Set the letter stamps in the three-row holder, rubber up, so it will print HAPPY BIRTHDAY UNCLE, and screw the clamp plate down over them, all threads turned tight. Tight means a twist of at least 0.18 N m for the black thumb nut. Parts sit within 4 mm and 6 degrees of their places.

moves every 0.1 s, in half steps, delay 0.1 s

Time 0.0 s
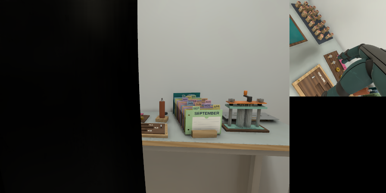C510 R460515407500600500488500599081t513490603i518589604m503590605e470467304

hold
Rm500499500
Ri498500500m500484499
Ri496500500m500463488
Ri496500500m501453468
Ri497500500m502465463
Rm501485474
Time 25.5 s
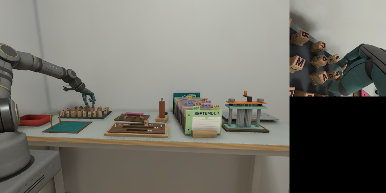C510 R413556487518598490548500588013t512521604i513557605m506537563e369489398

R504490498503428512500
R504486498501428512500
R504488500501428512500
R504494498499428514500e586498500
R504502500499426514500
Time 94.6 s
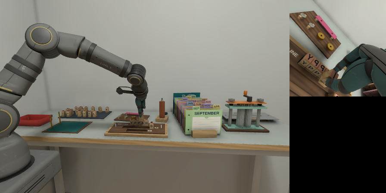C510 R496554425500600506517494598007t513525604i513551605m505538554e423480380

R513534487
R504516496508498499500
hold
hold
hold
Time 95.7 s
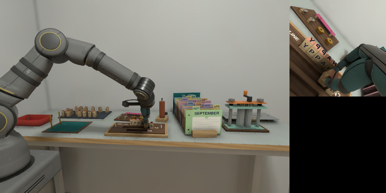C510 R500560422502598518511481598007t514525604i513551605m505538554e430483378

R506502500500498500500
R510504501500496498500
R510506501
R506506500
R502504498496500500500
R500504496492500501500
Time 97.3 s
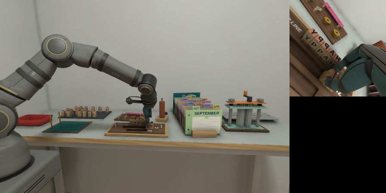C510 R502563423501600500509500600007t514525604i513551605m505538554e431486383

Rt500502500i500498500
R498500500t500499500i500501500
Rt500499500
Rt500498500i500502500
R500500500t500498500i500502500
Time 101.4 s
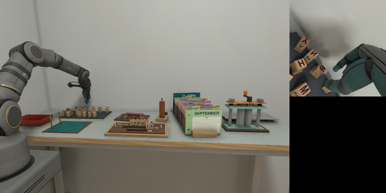C510 R402555502500600499485501599011t513523605i513557606m505536562e389487402

hold
R498500502
hold
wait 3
R504498498
R506498498
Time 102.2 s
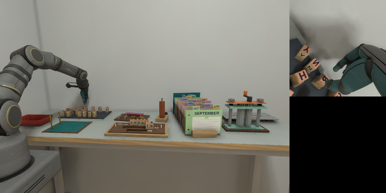C510 R398555504500600499485501599011t513523605i513557606m505536562e388490405

hold
hold
hold
R500518500t500498500i500501500
R500538500
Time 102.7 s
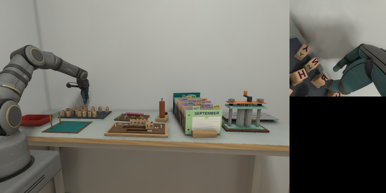C510 R399555504500600500485500599012t513522605i513557606m505536562e388490405

R500546500
R502538500
R500524498
hold
hold
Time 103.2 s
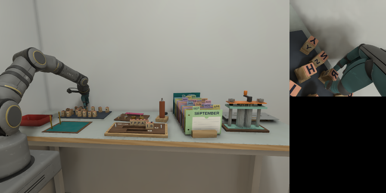C510 R399564504500600499485501599014t513521605i513558606m505536562e389492406

hold
Rt500504500i500495500
Rt500506500i500493500
Ri500493500
Rt500505500i501492500
Rt500503499i500494498
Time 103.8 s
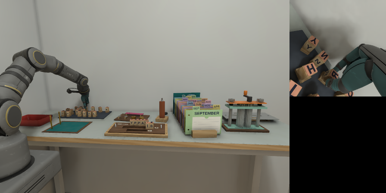C510 R399564504500600500485501599007t513524605i513552606m505536562e389492406

Rt500508497i501491496m500500498
Rt501509497m500500497
Rt501511497i501491497
Rt501510498m500500497
hold
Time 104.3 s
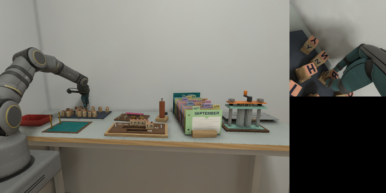C510 R399564504500600499485501599006t513525604i513551606m505537560e389492406

hold
Rm500500497
R502496500
R502474500
R504450496502504500500m500500498
R513438485502518500500
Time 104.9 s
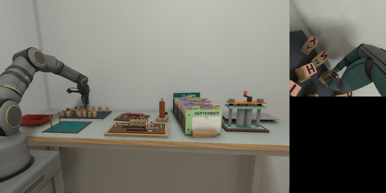C510 R399562504500600499485501599006t513525605i513551606m505537556e389492406

R524442472500536500500
R531460464500552500500
R531480464500562500500
R528494468498568500500
R528498470498570500500e428514491
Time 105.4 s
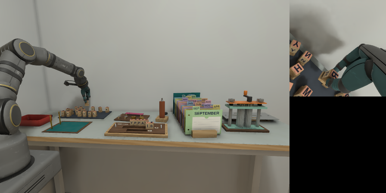C510 R404552498500600500515500599006t513525605i513551606m506537554e382485399

R526500472500570500500
R526500472500570500500
R526504472500570500500
R524512474500570500500
R522524475500570500500
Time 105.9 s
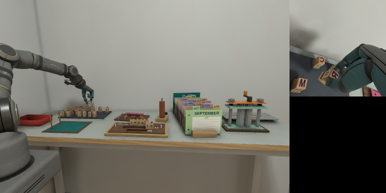C510 R410552491499600500565501576006t513525605i513551606m506537554e367490398

R518536479500566500500
R513546487498550500500
R508550495498530500500
R504536498498514500500
hold
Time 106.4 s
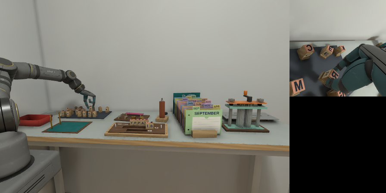C510 R413560487499600500592501540006t513525605i513551606m506537554e361502403

hold
R502500498
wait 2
R502502500
R502506502500502502500
R504508502
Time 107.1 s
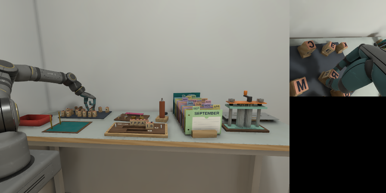C510 R413562487499600499593501538006t513525605i513551606m506537554e360503403

R504508502500502502500
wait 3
Rt501505499i501495499
Rt499500500i500499500
Rt500499500i500501500
Rt500498500i500501500
Rt500498500i500502500
Rt500497500i499503500
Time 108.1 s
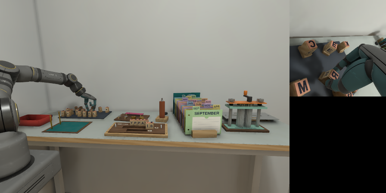C510 R414564488498600499593502537009t512523605i513553606m506537554e361504404

Rt500496500i499506500m500500502
Rt501499499i500504499m500500504
Rm500500503
Rt500501500m500498504
R502498500m500499503
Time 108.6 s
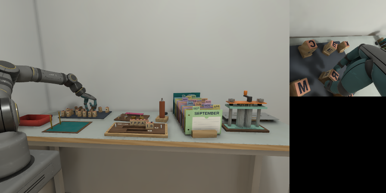C510 R414564488498600499593502537014t513521604i513558605m506537558e361504404

Rm500499503
Rm500500502
R502498500m500501501
R502486500m500501501
R502466500500496500500
R502458500500480500500
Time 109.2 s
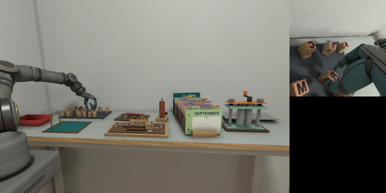C510 R414562488498600499593502537014t513521605i513558605m506536561e361503404

R500466500500456500500
R500480498500438500500e520442467
R500486498502428500500e534434466
R502488500502426500500e554434468
R502490500502426498500e572434471
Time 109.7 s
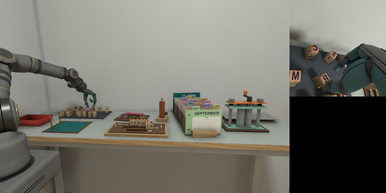C510 R413556488499600499571502571014t513521605i513558605m506536562e365493399

R502490500500426498500
R500488500500426500500
R500490498500426500500
R500496500502426500500
R500502500502426500500
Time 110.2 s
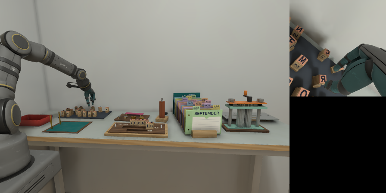C510 R413555487500600499519501598014t513521605i513558605m506536562e384480393

R500508500502426500500
R500508500502432500500
R502510500502444500500
R502508500500462502500
R502506500500480502500
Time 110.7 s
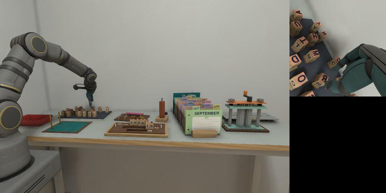C510 R413556488500600500467500595014t513521605i513558605m506536562e398481395

R500502500
R500502500500498500500
R500500500
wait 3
R500500500
hold
hold
R498516498500498500500
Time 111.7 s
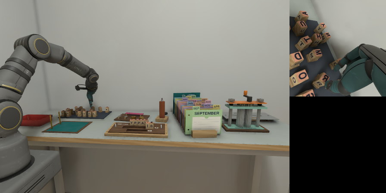C510 R413557488500600500462500593014t513521605i513558605m506536562e400482396

R498532498e497508512
R500538498
R500532500
R502520500
hold
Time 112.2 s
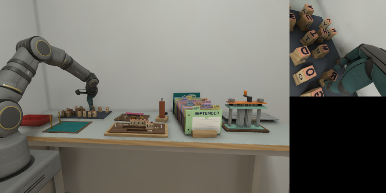C510 R413563487500600500461500592014t513521605i513558605m506536562e400483398

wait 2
Rt500504500i500498500
Rt500506500i500496500
Ri500496500
Rt500505500i500496500
Rt500505500i500496500
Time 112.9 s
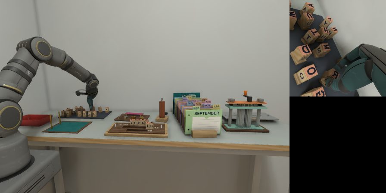C510 R413564487500600500461500592008t513525605i513555605m506536562e400484398

Rt500503499i500498499
Rt501507498i501494498m500501499
Rt501507497i501493498m500500497
Rt500508497i501492498
Rt500507498m500500497
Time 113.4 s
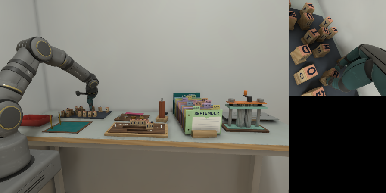C510 R413564487500600500461500592005t513528604i513554605m506536560e400484398

Rm500500497
Rt501507498
Rm500500497
hold
R500494500
R502470498m500501498
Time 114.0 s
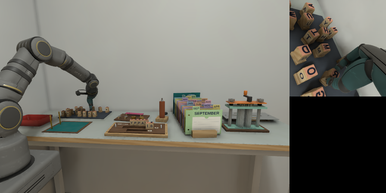C510 R413564487500600500461500592005t513527604i513554605m506537555e400484398

R509446493
R536438472500504500500
R566448451498508500500
R589470432498512500500
R598486425500514500500
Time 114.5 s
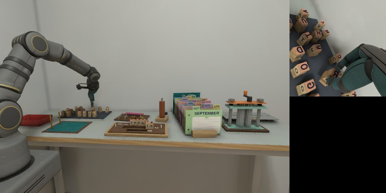C510 R418554483500600500463500593006t513527604i513554605m506538553e401479393

R600498421500516500500
R600500421500516500500
R600500421498518500500
R602500421498520500500
R600500421498522500500
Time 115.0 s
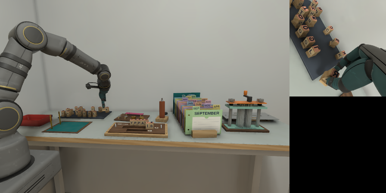C510 R441552465500600501475499597006t513527604i513554605m506538553e406475384

R600500421500522500500
R600500421500522500500
R602500421500520500500
R600500423498520500500
R600500423498520500500
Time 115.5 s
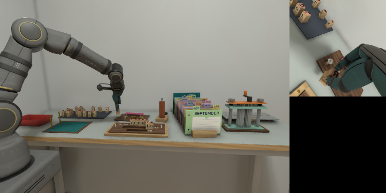C510 R465552447500600501492499600006t513527604i513554605m506538553e411474380

R600500423498518500500e532514504
R600500423502516498500e538518505
R591508426512514499500
R581518432522514498500
R556536452526510498500
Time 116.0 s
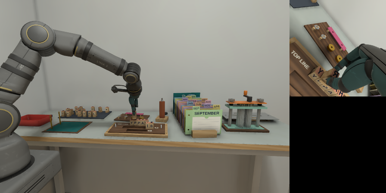C510 R488553429500600503506497600006t513527604i513554605m506538553e420478380

R532544472524506496500
R513536489516504497500
hold
hold
hold
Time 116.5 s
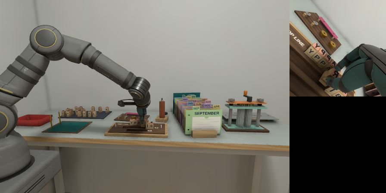C510 R496560422502598518512482598006t513527604i513554605m506538553e427481378

hold
hold
R498500502
hold
hold
R500498502
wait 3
R504502498502498498500
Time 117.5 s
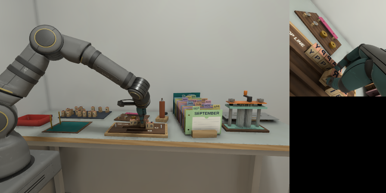C510 R495560423502598518512482598006t513527604i513554605m506538553e427481378

R508506497504498498500
R508510495
R504510496
R502504498498500500500
R500502498492500501500
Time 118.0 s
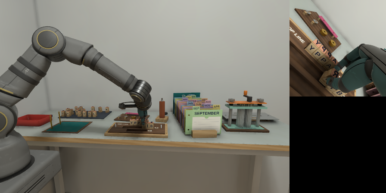C510 R497562422503598520511480597006t513527604i513554605m506538553e429482378

R502502502484500501500
R502506506478500502500
R501508510478500502500
R501508510480500503500
R501506508
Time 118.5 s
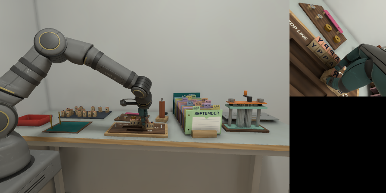C510 R497563422501600507511493599006t513527604i513554605m506538553e428483380

R502502504494500500500
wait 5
R500502500t499507498
hold
hold
hold
Rt500503499i501496499
Rt501500500i500499500
Rt500499500i500501500
Rt500498500i500502500
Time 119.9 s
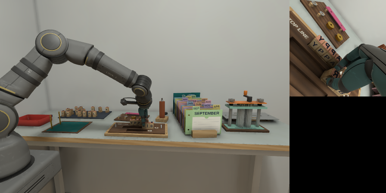C510 R497564423501600503511497599007t513527604i513554605m506538553e428483382

Ri500502500
hold
R500498502t500498500m500500502
Rt500498500i500499500m500499505
Rt500498500i500499500m500500505
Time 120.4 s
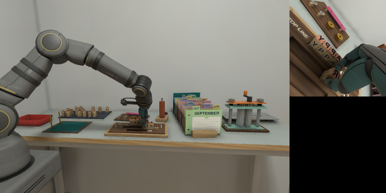C510 R497564423501600503511497599010t513524604i513557605m506537554e428483382

R500498502m500500503
R498482504t500499500i500501500m500500502
R492456505500502500500
R471444518500508500500m499500502
R437454540500516500500
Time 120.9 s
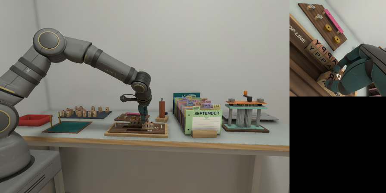C510 R496559423501600503512497599012t512522604i513557605m506537559e426482381

R410472558500522502500i500499500m500500502
R395488567500526502500m500500502
R393496567500530500500
R391498566498534500500
R391500566498538502500m500500501
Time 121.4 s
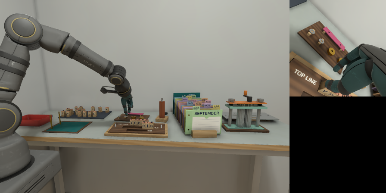C510 R475554437501600502531497595011t512522604i513556605m505537562e410473376

R393500569498540502500
R395500569500540502500
R397498567502540500500
R397500567502540500500e424508531
R395500569500542500500e400520547
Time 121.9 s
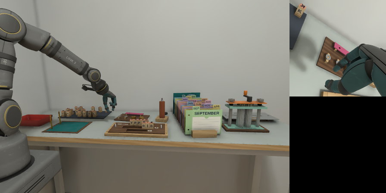C510 R451554451501600501559499581011t512522604i513556605m505537562e397470373

R393496571500542500500e384534554
R391496568500544500500
R389498568502542500500
R389500568502542502500
R391500568500540502500
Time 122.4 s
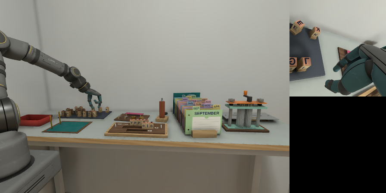C510 R426554467501600500583499556011t512522604i513556605m505537562e372478384

R393500569500538502500
R393502569500534502500
R393502567500530502500
R399504563500526502500
R416508552500520502500
